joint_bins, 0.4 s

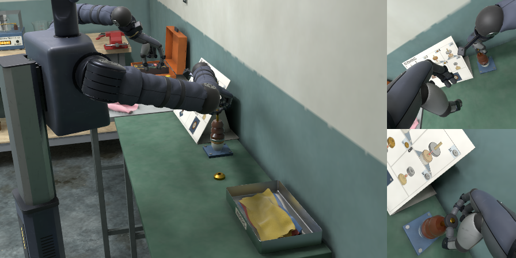R joints 70 5 -80 70 39 -68 56, 638 75 166, 0 0 -100, 98 22 0, 16, tips 15 22 106, 18 62 108, 7 45 63, -10 43 56, -22 41 51. L joints 117 64 -98 139 75 -80 77, 422 198 363, 0 -5 -100, -100 0 0, 33, tips 16 -22 125, 24 -71 126, 6 -71 126, -10 -40 66, -22 -39 59. Torso joints 819. Base. Camera -378 -1454 843, 47 80 -37, 86 -51 -2

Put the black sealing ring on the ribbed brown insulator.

125 127 127 126 126 131 128 2 128 128 128 128 128 128 128 128 128 128 128 128 128 128 128 128 128 128 128 128 128 128 89 128 128 128 128 128 128 128 128 128 128 128 128 128 128 128 128 128 128 128
